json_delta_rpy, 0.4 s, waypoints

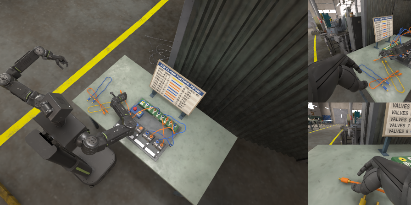R 580 35 49, 26 55 -79, 91 -43 0, 14, tips 13 21 105, 12 58 106, 5 37 63, -8 33 55, -18 33 50. L 374 420 315, -15 -55 -82, -96 26 0, 14, tips 13 -21 105, 12 -58 105, 6 -37 62, -8 -34 55, -18 -33 50. Base. Camera 32 -579 1652, 38 19 -90, 62 -78 10

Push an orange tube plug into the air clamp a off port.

{"right": {"position": {"x": 13.0, "y": 14.2, "z": -10.4}, "grip": 0.17, "thumb": {"thumb_x": 0.8, "thumb_y": -0.9, "thumb_z": 0.0}, "index": {"index_x": -0.4, "index_y": -0.5, "index_z": -0.1}, "middle": {"middle_x": 0.0, "middle_y": 0.1, "middle_z": 0.2}, "ring": {"ring_x": -0.1, "ring_y": 0.1, "ring_z": -0.6}, "little": {"little_x": 0.2, "little_y": 0.0, "little_z": 0.0}}, "left": {"position": {"x": 0.1, "y": 0.2, "z": -0.1}, "grip": 0.16, "thumb": {"thumb_x": 0.3, "thumb_y": -0.4, "thumb_z": -0.8}, "index": {"index_x": 0.8, "index_y": 0.2, "index_z": 0.0}, "middle": {"middle_x": 0.0, "middle_y": 0.2, "middle_z": -0.7}, "ring": {"ring_x": 0.0, "ring_y": 0.1, "ring_z": 0.0}, "little": {"little_x": 0.2, "little_y": 0.0, "little_z": -0.2}}, "base": {"forward": 0.3, "left": -0.1, "turn_left": 0.0}}
